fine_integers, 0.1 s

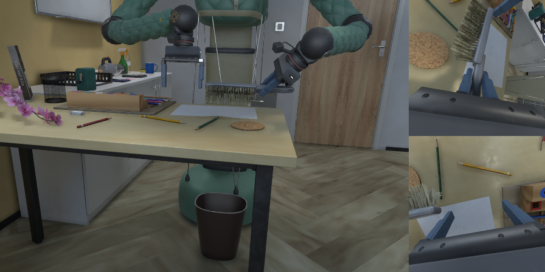R 743 -65 845, 15 1 -99, 7 -100 0, 110. L 740 199 839, -25 -68 -69, -90 -11 43, 22. Base. Camera 1739 191 958, -95 -17 -27, -18 98 2
74276,-6542,84517,-31267,-1027,-2375,11000,74033,19875,83867,18819,-14094,2860,2162,0,0,0

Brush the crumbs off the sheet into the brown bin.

74272,-6568,84492,-31254,-1023,-2373,11000,68520,18454,83119,18281,-12891,791,0,-3,0,-1
